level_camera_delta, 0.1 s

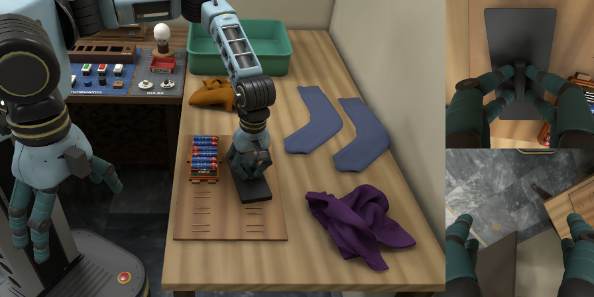R -189 397 331, 0 100 0, 50 0 87, 112, tips 19 -66 131, 19 66 131, -19 66 131, -19 -66 131. L 83 653 685, 1 100 0, -98 1 -22, 13, tips 19 14 131, 19 -14 131, -19 -14 131, -19 15 131. Base. Camera 691, 2 65 76, 100 -3 0

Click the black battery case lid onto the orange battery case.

R500500500 L500500500500500500487t500499500i500502499m500502499r500499500 B500500500
